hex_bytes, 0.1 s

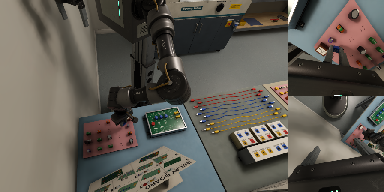R -285 300 625, 0 100 0, 88 0 -47, 110. L -84 746 358, 0 100 0, -73 0 -68, 18. Camera 813, 4 80 60, 100 -5 0

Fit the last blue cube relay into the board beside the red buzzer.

8008008008008008000008277397FE80C7FFA62DF1
